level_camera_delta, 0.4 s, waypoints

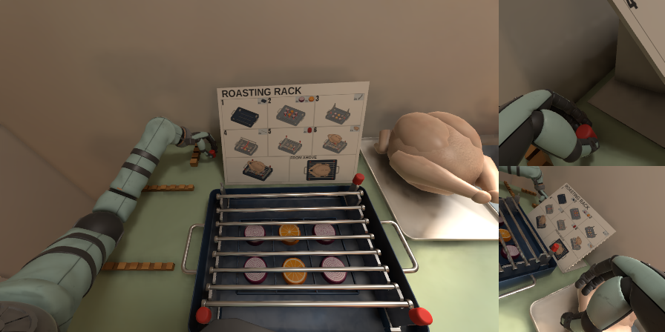R 445 282 146, -20 98 0, -41 -9 91, 36, tips 12 15 104, 18 64 105, 3 64 105. L -162 493 505, 36 92 -13, -35 0 -94, 14, tips 13 -26 104, 18 -52 105, 3 -53 105. Base. Head 16 37. Camera 532, -4 75 66, 100 6 0

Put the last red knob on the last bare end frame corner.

R499500499500500500499t500500500m500499500 L452429364499554499487t500490497i500505498m500505498 B500500500
